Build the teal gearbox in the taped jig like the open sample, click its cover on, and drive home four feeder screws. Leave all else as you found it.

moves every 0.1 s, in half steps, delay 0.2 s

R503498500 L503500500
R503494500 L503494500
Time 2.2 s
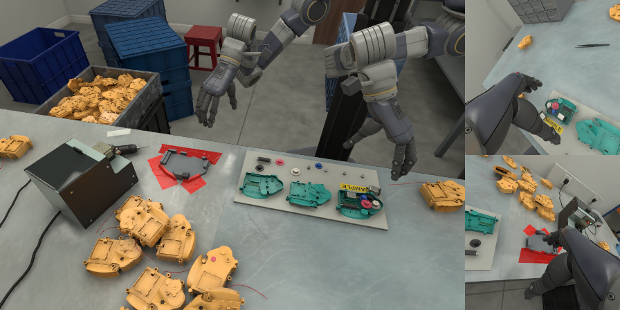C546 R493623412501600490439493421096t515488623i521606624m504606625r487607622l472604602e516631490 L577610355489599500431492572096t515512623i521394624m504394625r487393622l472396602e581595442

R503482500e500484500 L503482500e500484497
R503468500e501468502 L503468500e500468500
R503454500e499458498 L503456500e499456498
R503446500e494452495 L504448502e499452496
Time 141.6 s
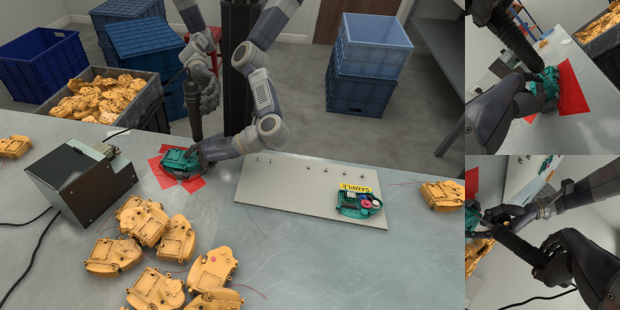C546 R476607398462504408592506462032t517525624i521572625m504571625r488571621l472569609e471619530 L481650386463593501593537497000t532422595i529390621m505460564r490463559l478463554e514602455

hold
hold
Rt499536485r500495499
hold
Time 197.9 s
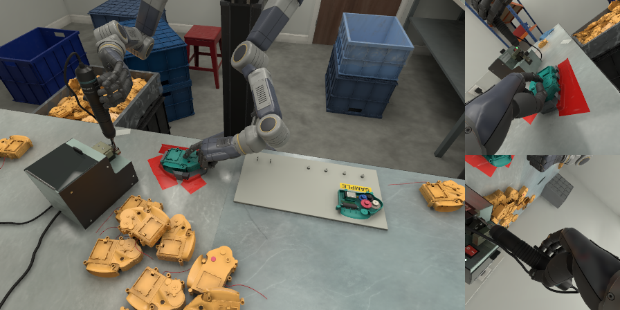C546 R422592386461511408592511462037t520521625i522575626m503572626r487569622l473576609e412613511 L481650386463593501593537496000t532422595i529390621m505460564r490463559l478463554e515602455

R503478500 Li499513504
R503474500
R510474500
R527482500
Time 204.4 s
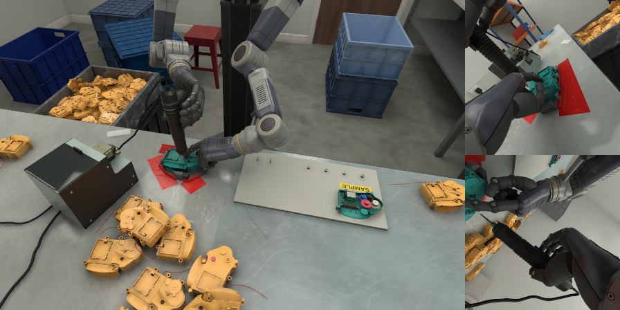C546 R466603383462513409592514463034t521523625i521574625m504571626r487569622l473568609e433621503 L481650386463593501593537497000t532422595i529391621m505460564r490463559l478463554e515602455

R444448510504504495500t496511498 L502510503i499514505
R426448513504504492500 L502502503i499514504
R413448515506504491500t496510498 L502494503i499513504
R408446515506506491500i500495500m500497499 L502486503
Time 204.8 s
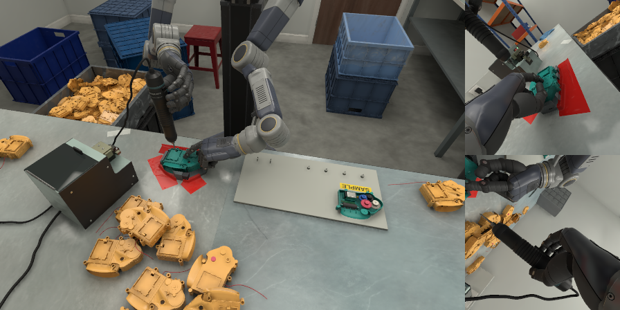C546 R458592385460515410592512462035t521523625i521574625m504571626r487569622l473568609e427619499 L481650386463593501593537497000t532422595i529391622m505460564r490463559l478463554e514602455

R409446517506506491500 L503478505i498512503
R409448517505506489500e441468495 L507472503i499506501
R407450517506508488500 L513468501i500495498
R402458510508510487500 L523466501i501488496
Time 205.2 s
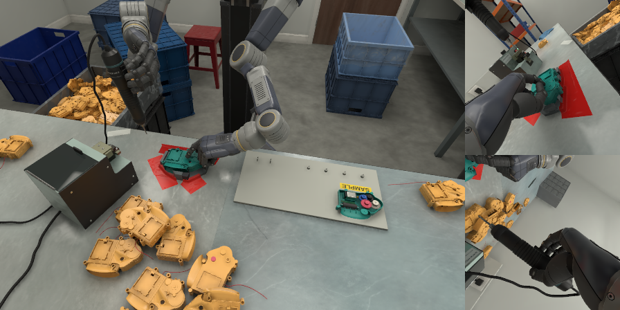C546 R438581388458522412591507459036t520522625i521575626m503572626r487569622l473568609e417614498 L481647387465594501594535497000t532422595i528402626m505460564r490463559l478463554e513602456

R400468504510510483500 L533466501i501488496
R397484496512512479500 L543464499
R397498489514514478500 L550464499
R403512483516516477500 L549466500e506490481
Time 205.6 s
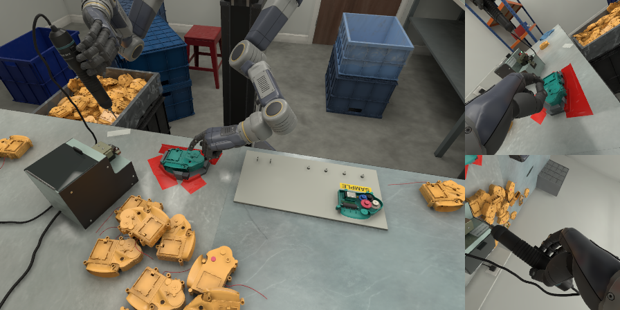C546 R416573390456533416588500453036t520522625i521575626m503572626r487569622l473568609e405606497 L486640387466594501594534496000t532422595i528394622m505460564r490463559l478463554e513602455

R405524479516516474500 L544470501e505488482
R408530477517516471500 L533476501
R410530475517518471500 L523484501
R410530475518518473500 L513492501
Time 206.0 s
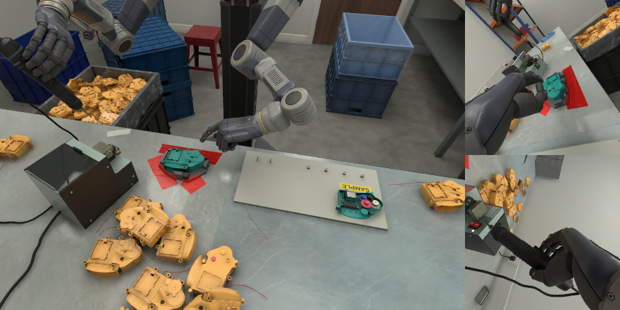C546 R393576386455551426582490443036t520522625i521575626m503572626r487569622l473568609e398600495 L496632386466594501594534496000t532422595i529391621m505460564r490463559l478463554e515600452

R411530474518516473500
R410530475516516474500
R412530476516516474500
R423534481516516474500
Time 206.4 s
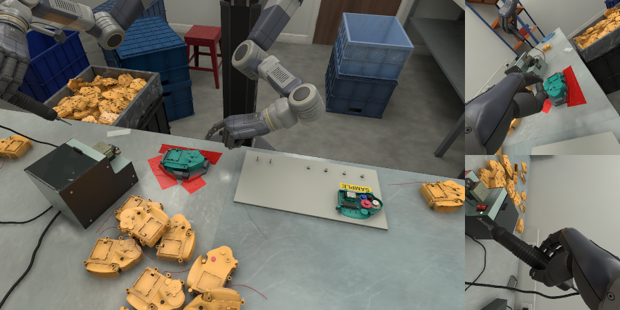C546 R372585381460570440570482431036t520522625i521574626m503572626r487569622l473568609e394592489 L499630386466594501594534496000t532422595i529391621m505460564r490463559l478463554e515600451

R436540486516516474500
R456546497518518473500
R475552506518518473500
R493560515516516474500
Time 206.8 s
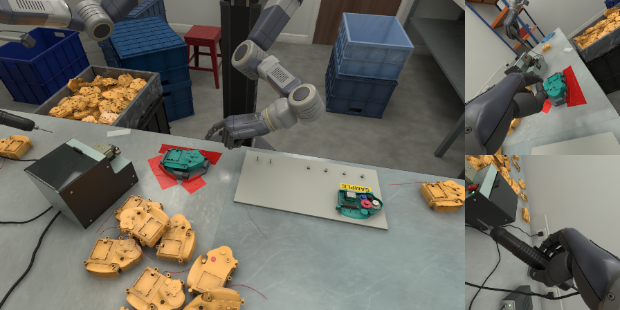C546 R354594376470584455557477421036t519522625i521574626m503572626r487569622l473568609e391580480 L499630386466594501594534496000t532422595i529391621m505460564r490463559l478463554e515600451

R513566522516516474500e501508502
R531572530518516473500
R542574536518514473500
R558570538515510472500
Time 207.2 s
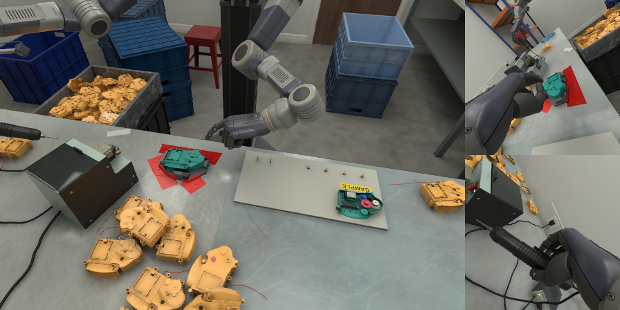C546 R352608379484594470541478412036t519522625i521574626m503572626r487569622l473568609e391578478 L499630386466594501594534496000t532422595i529391621m505460564r490463559l478463554e515600451

R571562538515506472500
R582550538513500476500
R590536535511494480500
R592526533507490483500
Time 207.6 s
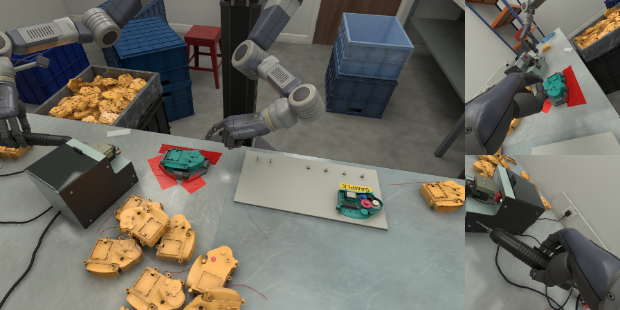C546 R365625387503598482529482406036t519522625i521574626m503572626r487569622l473568609e395589483 L499630386466594501594534496000t532422595i529391621m505460564r490463559l478463554e515600451

R592518531506488484500
R584518526505488487500t500512497i501495499e522532521
R571520521504490488500e517524517
R550524516501494492500
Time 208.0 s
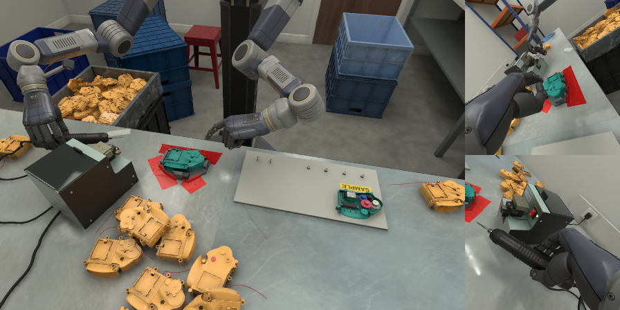C546 R385632395517598489533484407036t519522625i521574626m503572626r487569622l473568609e401600490 L499630386466594501594534496000t532422595i529391621m505460564r490463559l478463554e515600451

R532528511501496494500
R517526507
R507518503
R501508502500498500500
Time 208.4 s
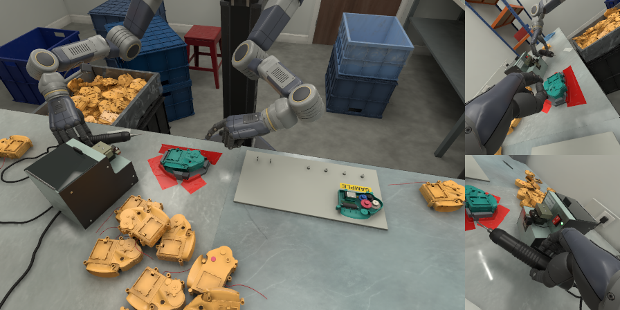C546 R397638398524597492537483409036t519522625i522574626m503572626r487569622l473568609e405605493 L499630386466594501594534496000t532422595i529391621m505460564r490463559l478463554e515600451

R501500502
R501496502500500500500
hold
hold
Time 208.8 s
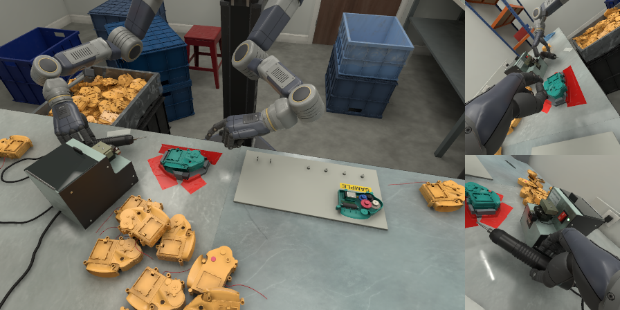C546 R397641398524597492538483409036t519522625i522574626m503572626r487569622l473568609e406606493 L499630386466594501594534496000t532422595i529391621m505460564r490463559l478463554e515600451

hold
hold
R504508502500500503500
R504520502498502504500
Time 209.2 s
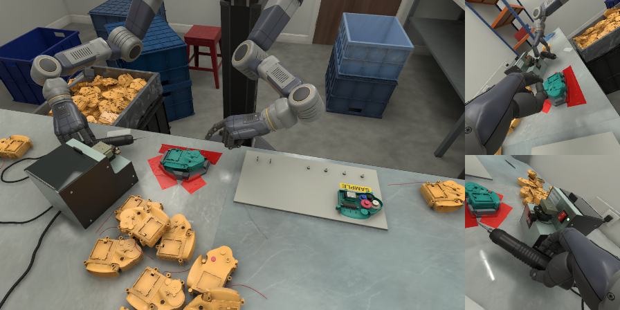C546 R397641398524597492538483409036t519522625i522574626m503572626r487569622l473568609e406606493 L499630386466594501594534496000t532422595i529391621m505460564r490463559l478463554e515600451

R507526503500502503500t501512498
R504524502500502503500
R504520502
R501512502
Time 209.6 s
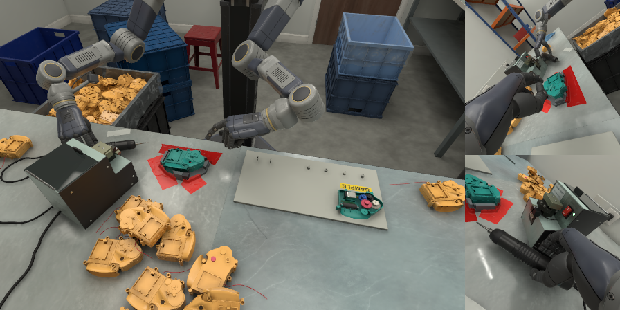C546 R398646398522597492537484409036t520522625i522574626m503572626r487569622l473568609e407607494 L499630386466594501594534496000t532422595i529391621m505460564r490463559l478463554e515600451

R501504502
hold
hold
hold
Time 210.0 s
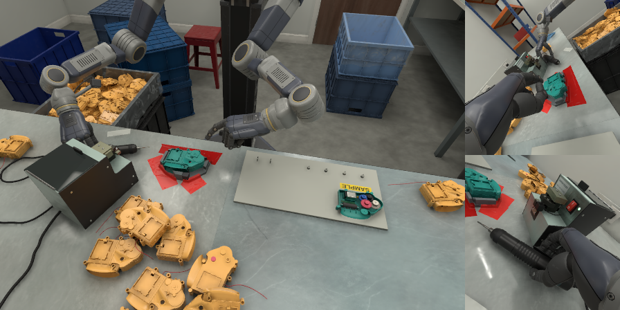C546 R398649398522597491537484408036t520522625i522574626m503572626r487569622l473568609e408608494 L499630386466594501594534496000t532422595i529391621m505460564r490463559l478463554e515600451

hold
hold
hold
hold
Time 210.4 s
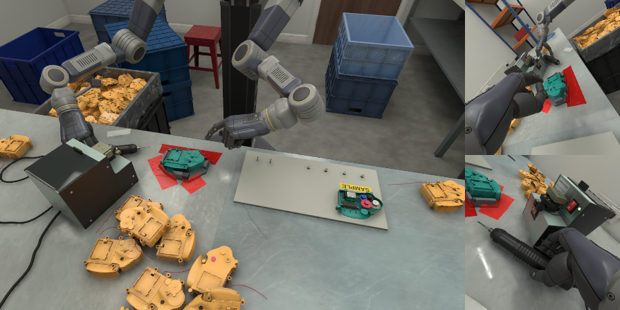C546 R398649398522597491537484408036t520522625i522574626m503572626r487569622l473568609e408608494 L499630386466594501594534496000t532422595i529391621m505460564r490463559l478463554e515600451

Rt500511498m500497500
Rt500505499i500498500m500499500r500499500
Rt500499500i500501500m500501500r500501500
Rt500498500i500501500m500502500r500502500l500502500
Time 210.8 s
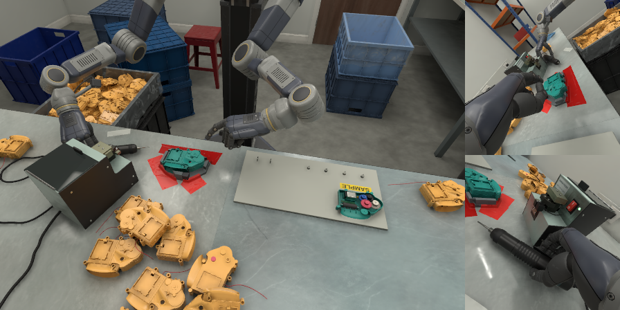C546 R398649398522597491537484408036t520522625i522574626m503572626r487569622l473568609e408608494 L499630386466594501594534496000t532422595i529391621m505460564r490463559l478463554e515600451

Rt500498500i500502500m500503500r500503500l500504500
Rt500497500i500503500m500504500r500504500l500505500
Rt498491499i500509499m500508499r500511500l501511500
Rt497493499i500507499l500510500
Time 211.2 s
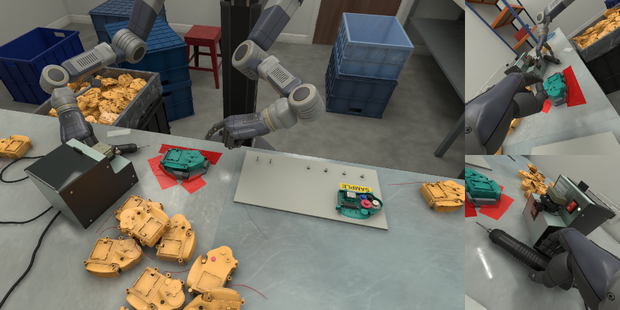C546 R398649398522597491537484408043t520519625i522577626m503575626r487572622l473571609e408608494 L499630386466594501594534496000t532422595i529391621m505460564r490463559l478463554e515600451

Rt496496500i499503500l500509500
Ri499498500m501501500
Rt498500500
Ri500498500
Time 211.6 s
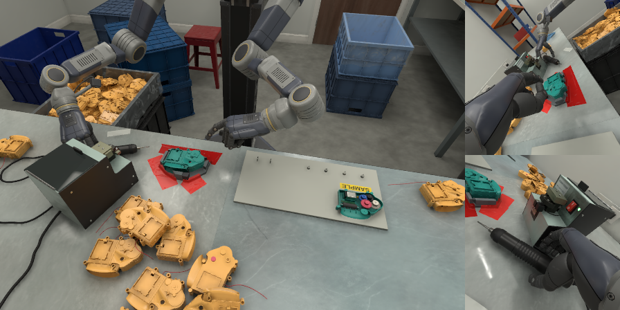C546 R398649398522597491537484408057t517511625i521584625m503582625r487582622l473583610e408608494 L499630386466594501594534496000t532422595i529391621m505460564r490463559l478463554e515600451

hold
hold
hold
R501490502
R501478502
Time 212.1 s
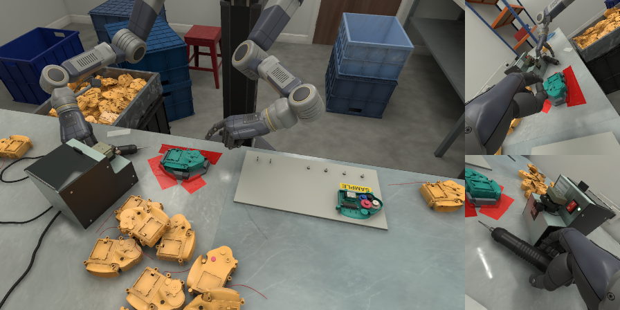C546 R398649398522597491537484408055t516512624i521582625m504582625r487582622l473584610e408608494 L499630386466594501594534496000t532422595i529391621m505460564r490463559l478463554e515600451

R501464502
R504454502
R505448507
R504448512
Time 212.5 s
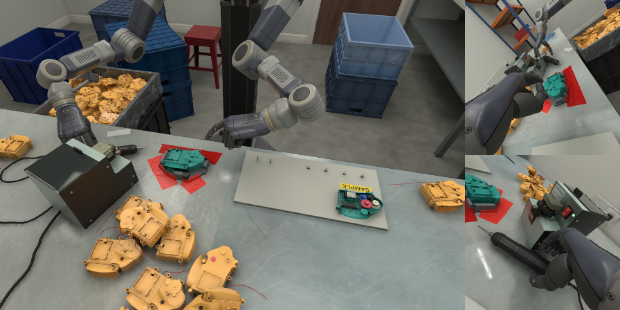C546 R398644398522597491537484408055t516512624i521582625m504582625r487582622l473584610e408608494 L499630386466594501594534496000t532422595i529391621m505460564r490463559l478463554e515600451

R505448521
R510450532e494500519
R512458538
R511468536
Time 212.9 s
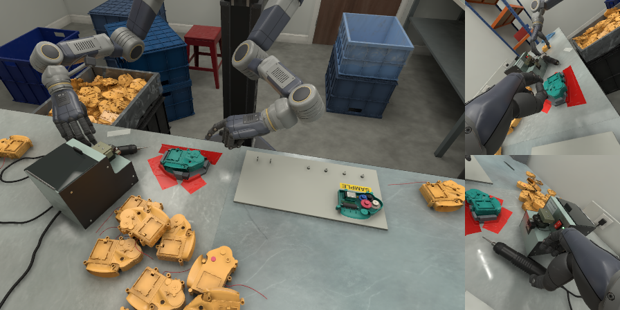C546 R398632402522597491537484408055t516512624i521582625m504582625r487582622l473584610e406607496 L499630386466594501594534496000t532422595i529391621m505460564r490463559l478463554e515600451

R508478529
R507484520
R504490512
hold
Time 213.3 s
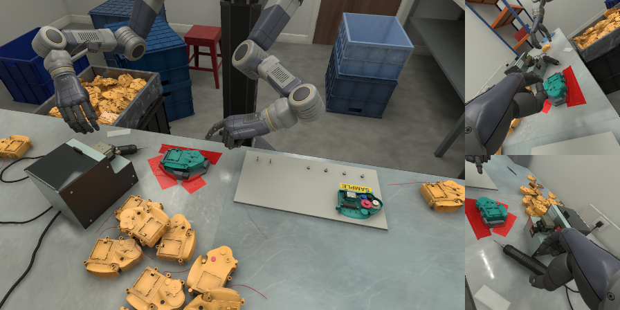C546 R400626409522597491537483408055t516512624i521582625m504582625r487582622l473584610e407609500 L499630386466594501594534496000t532422595i529391621m505460564r490463559l478463554e515600451

hold
hold
hold
hold
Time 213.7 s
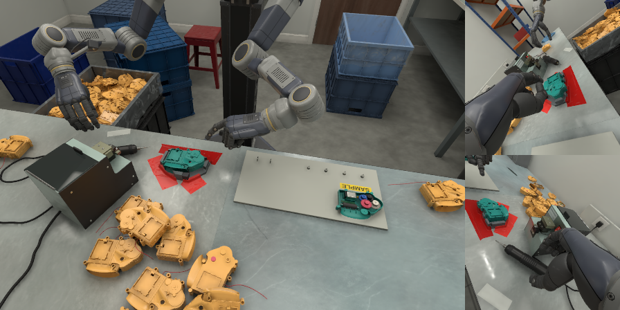C546 R400625410522597491537484408055t516512624i521582625m504582625r487582622l473584610e407609501 L499630386466594501594534496000t532422595i529391621m505460564r490463559l478463554e515600451

hold
hold
hold
hold
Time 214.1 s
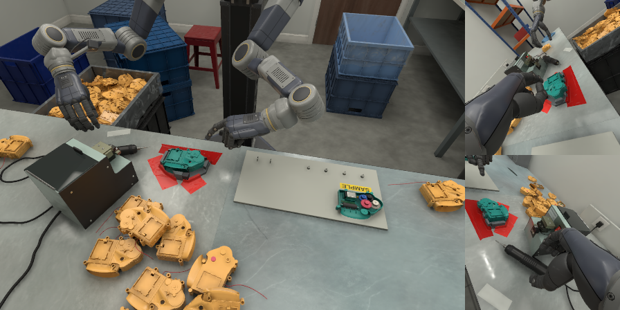C546 R400625410522597491537484408055t516512624i521582625m504582625r487582622l473584610e407609501 L499630386466594501594534496000t532422595i529391621m505460564r490463559l478463554e515600451

hold
hold
hold
hold
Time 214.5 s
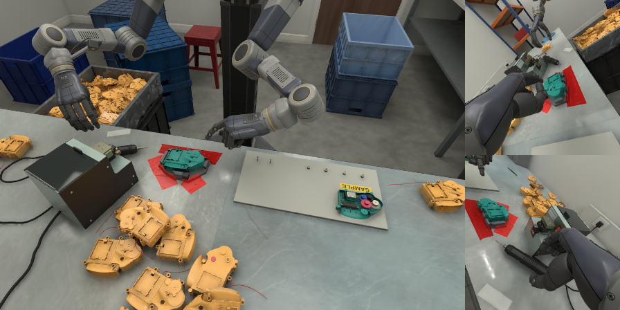C546 R400625410522597491537484408055t516512624i521582625m504582625r487582622l473584610e407609501 L499630386466594501594534496000t532422595i529391621m505460564r490463559l478463554e515600451

done
